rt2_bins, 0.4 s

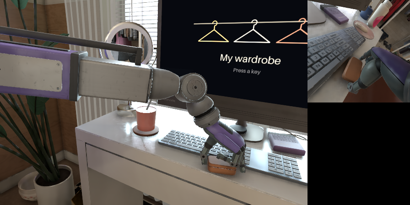R -59 -695 24, 6 1 -100, -55 -84 -4, 52, tips 15 -1 122, 15 95 121, 7 36 86, -8 32 79, -18 32 70. Camera -445 -394 335, 92 -25 -30, -26 -97 2

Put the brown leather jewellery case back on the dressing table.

0 129 128 127 139 147 123 114 128 128 128 128 128 128 128 128 128 128 128 128 128 128 128
